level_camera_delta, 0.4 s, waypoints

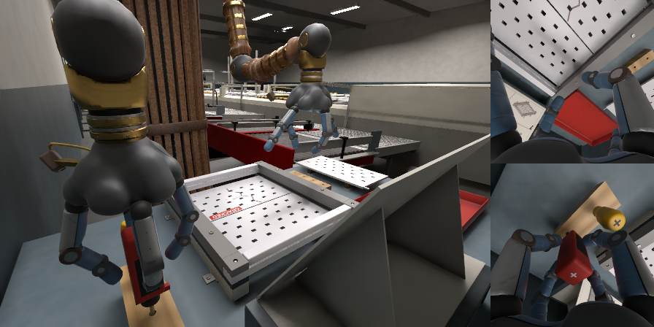R -147 241 266, 0 100 0, 83 0 56, 58, tips 0 -39 179, 39 0 179, 0 39 179, -39 0 179. L 182 182 674, 0 100 0, -56 0 83, 54, tips 0 37 179, 146 0 157, 0 -37 179, -146 0 158. Base. Camera 420, 0 33 94, 100 0 0

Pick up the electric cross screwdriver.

R500500500500500500489t500507500i496500500m500496500r504500500 L500500500i500500500m500500500r500500500 B500500500
